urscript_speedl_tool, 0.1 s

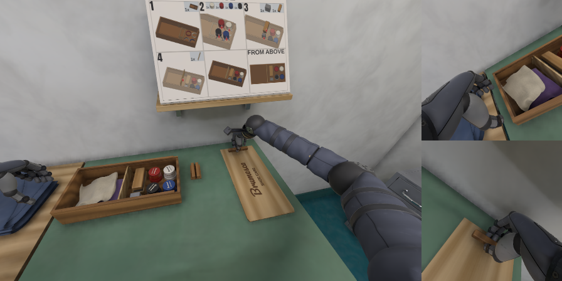R 129 501 608, 0 100 0, -21 -1 98, 10, tips 16 34 124, 23 59 125, 5 59 125, -12 60 121, -28 56 109. L -494 385 284, 18 98 7, 20 4 -98, 60, tips 15 -9 124, 21 -84 125, 4 -85 125, -12 -85 121, -28 -87 109. Base. Head -11 37. Camera 1323, 0 60 80, 100 0 0

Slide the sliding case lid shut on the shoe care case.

speedl(in_tool([-0.022, -0.014, 0.001, 0.00, 0.00, 0.26]), a=5) # right
rq_move(255) # right
set_thumb([0.000, -0.010, 0.005]) # right
set_index([0.000, 0.000, 0.000]) # right
set_middle([0.000, 0.000, 0.000]) # right
set_ring([0.000, 0.000, 0.000]) # right
set_little([0.000, 0.000, 0.000]) # right
speedl(in_tool([0.000, 0.000, 0.000, 0.00, 0.00, 0.00]), a=5) # left
rq_move(95) # left
set_thumb([0.000, 0.000, 0.000]) # left
set_index([0.000, 0.000, 0.000]) # left
set_middle([0.000, 0.000, 0.000]) # left
set_ring([0.000, 0.000, 0.000]) # left
set_little([0.000, 0.000, 0.000]) # left
set_base([0.000, 0.000, 0.00])
set_head([0.00, 0.00])
